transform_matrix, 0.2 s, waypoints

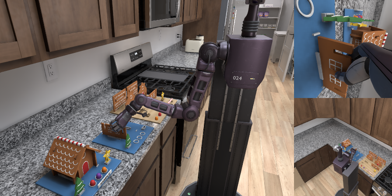R 246 -598 979, -8 -73 -68, 99 1 -13, 2, tips 13 31 104, 18 47 106, 4 45 105, -11 42 102, -24 43 92. Base. Camera 1054 -219 1544, -88 -23 -41, -24 97 -1
matrix: -0.101 0.992 -0.081 0.246 0.684 0.010 -0.730 -0.598 -0.723 -0.129 -0.679 0.979; gripper: 0.002; thumb: 0.013 0.031 0.104; index: 0.018 0.047 0.106; middle: 0.004 0.045 0.105; ring: -0.011 0.042 0.102; little: -0.024 0.043 0.092
base: 0.000 0.000 0.000

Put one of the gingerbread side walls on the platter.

matrix: -0.104 0.991 -0.084 0.245 0.679 0.009 -0.734 -0.598 -0.726 -0.134 -0.674 0.977; gripper: 0.000; thumb: 0.012 0.042 0.100; index: 0.017 0.040 0.103; middle: 0.004 0.043 0.104; ring: -0.010 0.040 0.101; little: -0.023 0.043 0.092
